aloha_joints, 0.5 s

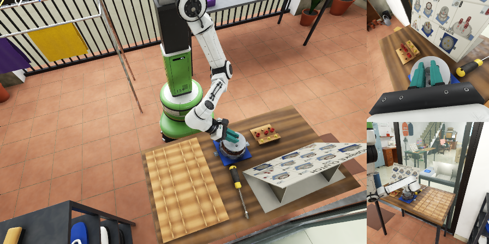R joints -82 26 111 120 34 -109 99, 725 75 114, 39 73 -56, 88 -47 0, 17. Torso joints 588. Base. Camera 1072 -222 884, -55 10 -83, 28 96 -7
[-1.425, 0.448, 1.937, 2.087, 0.601, -1.908, 1.732, 0.18, 0.588, 0.000, 0.000, 0.000]

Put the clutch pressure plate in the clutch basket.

[-1.462, 0.407, 1.947, 2.072, 0.639, -1.887, 1.752, 0.11, 0.588, 0.000, 0.000, 0.000]
